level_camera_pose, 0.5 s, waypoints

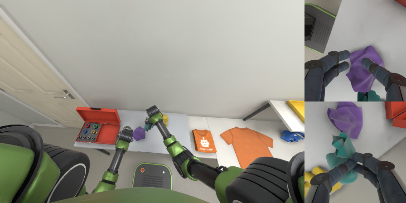R -35 833 377, -43 88 21, -82 -48 32, 0, tips 0 -8 145, 12 3 147, -12 4 146. L -188 889 269, 1 100 0, -28 1 96, 20, tips 0 19 145, 12 -18 146, -12 -18 147. Base. Camera 1011, 0 81 59, 100 0 0
R491708344457588521418452532000t500500500i500500500m500500500 L453722317501600500472501596020t500500500i500500500m500500500 B500500500

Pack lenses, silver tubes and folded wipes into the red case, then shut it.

R487704348449582528424442529000t500522488i500482491m500485492
